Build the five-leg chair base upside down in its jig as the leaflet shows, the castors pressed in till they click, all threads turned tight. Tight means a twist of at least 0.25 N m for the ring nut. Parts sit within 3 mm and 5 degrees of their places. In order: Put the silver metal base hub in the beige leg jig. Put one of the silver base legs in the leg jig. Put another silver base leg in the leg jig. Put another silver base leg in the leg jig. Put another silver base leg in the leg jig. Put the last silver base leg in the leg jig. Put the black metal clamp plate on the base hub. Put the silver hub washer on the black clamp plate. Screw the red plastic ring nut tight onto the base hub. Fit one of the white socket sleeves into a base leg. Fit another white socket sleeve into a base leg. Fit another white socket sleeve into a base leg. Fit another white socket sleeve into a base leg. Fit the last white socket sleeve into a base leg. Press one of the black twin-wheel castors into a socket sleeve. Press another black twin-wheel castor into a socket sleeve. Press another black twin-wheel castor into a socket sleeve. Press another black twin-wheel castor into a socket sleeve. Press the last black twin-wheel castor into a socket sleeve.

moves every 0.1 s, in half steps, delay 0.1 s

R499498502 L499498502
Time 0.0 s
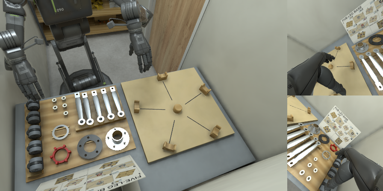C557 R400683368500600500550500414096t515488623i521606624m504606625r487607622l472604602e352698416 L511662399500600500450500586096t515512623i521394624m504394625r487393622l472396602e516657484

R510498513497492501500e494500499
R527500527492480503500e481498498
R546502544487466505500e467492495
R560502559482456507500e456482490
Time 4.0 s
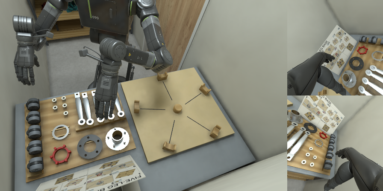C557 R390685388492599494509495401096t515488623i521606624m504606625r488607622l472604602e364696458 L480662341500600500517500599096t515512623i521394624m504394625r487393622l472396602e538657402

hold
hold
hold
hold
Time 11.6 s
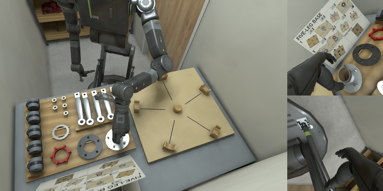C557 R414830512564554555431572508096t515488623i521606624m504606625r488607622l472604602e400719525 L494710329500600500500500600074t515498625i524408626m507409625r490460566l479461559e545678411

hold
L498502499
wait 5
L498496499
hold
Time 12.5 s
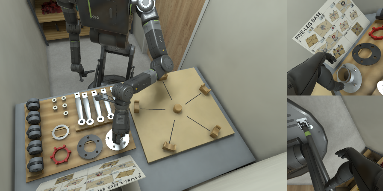C557 R414830512564554555431572508096t515488623i521606624m504606625r488607622l472604602e400719525 L494711329500600500500500600074t515498625i524408626m507409625r490460566l479461559e545679411

hold
hold
L499514502
L498530504
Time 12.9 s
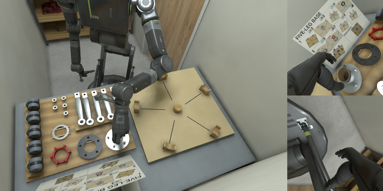C557 R414830512564554555431572508096t515488623i521606624m504606625r488607622l472604602e400719525 L493711329500600500500500600074t515498625i524408626m507409625r490460566l479461559e545679411

L498544506
L498548504
L499542502
L498530499
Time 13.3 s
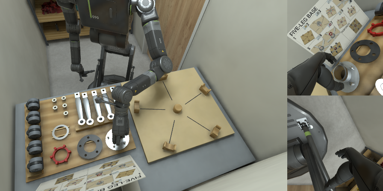C557 R414830512564554555431572508096t515488623i521606624m504606625r488607622l472604602e400719525 L493719330500600500500500600074t515498625i524408626m507409625r490460566l479461559e545682413

L498516499
hold
hold
Lt500498500i500502500m500503500
Lt500496500i500504500m500505500
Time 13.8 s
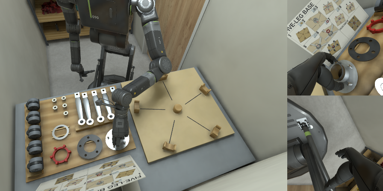C557 R414830512564554555431572508096t515488623i521606624m504606625r488607622l472604602e400719525 L493723330500600500500500600074t515498625i524409626m507409625r490460566l479461559e544684414

Lm500505500
Lt500496500i500504500m500505500
Lt500496500i500504500m500505500
Li500504500m500505500
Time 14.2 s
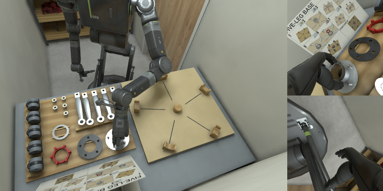C557 R414830512564554555431572508096t515488623i521606624m504606625r488607622l472604602e400719525 L493723330500600500500500600065t515494625i524413626m507415625r490460566l479461559e544684414

Lt500496500i500504500m500505500
Li500504500m500505500
Lt500496500i500505500m499500500
Lt500501500i500505500
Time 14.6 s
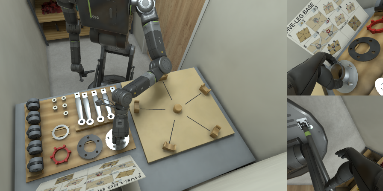C557 R414830512564554555431572508096t515488623i521606624m504606625r488607622l472604602e400719525 L493723330500600500500500600056t515490625i524419626m507420626r490460566l479461559e544684414

Li500505500
Lt500494499i500503499m500504499
Lt501481498i499507499m500509498r500500498l500499498
Lt502471495i499512498m500513497r500500497l500500497
L500494500t502470495i499513498m500513497r500500497
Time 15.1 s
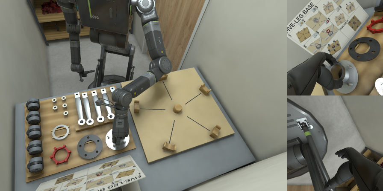C557 R414830512564554555431572508096t515488623i521606624m504606625r488607622l472604602e400719525 L493723330500600500500500600052t515489624i524422625m506421625r490460565l479461558e544684414

L501480498t502470494i499516497m500516496r500500497l501500498
L503458499r500500497l501499498
L517434507500506500500r500500497l501499498
L535422520500516500500r500500497l500500498
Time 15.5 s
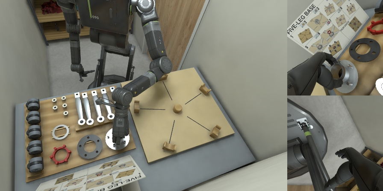C557 R414830512564554555431572508096t515488623i521606624m504606625r488607622l472604602e400719525 L493720330500600500500500600051t516488624i524422625m506421625r490460561l479461555e545683414

L567436536500528500500e587472527
L592460549502538501500r500499497l500500498e609474550
L609476556502544501500e615472566
L608480558502546501500
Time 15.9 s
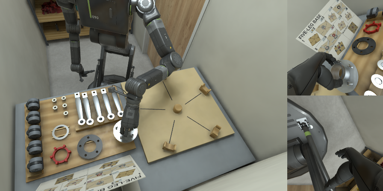C557 R414830512564554555431572508096t515488623i521606624m504606625r488607622l472604602e400719525 L506707337500600500519500598051t516488624i524422625m506421625r491460558l479460553e561677419

L606482557502546501500r499499499l500499499
L606484557499546502500
L606486557499546502500
L608488558502546501500r500498499l500499499
